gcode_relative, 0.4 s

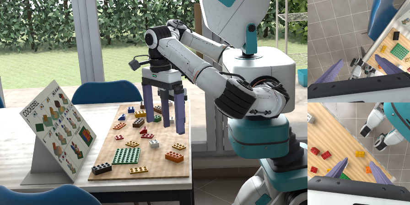R 343 -57 96, 1 0 -100, -53 85 -1, 88. L 379 295 247, -1 0 -100, 62 -78 -1, 128. Base. Camera 387 1606 733, 1 -95 -30, -100 1 -7

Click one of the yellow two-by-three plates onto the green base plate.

T1 G91 G1 X-11.6 Y-5.9 Z-35.7 A0.1 B-0.1 C3.8 S54.7
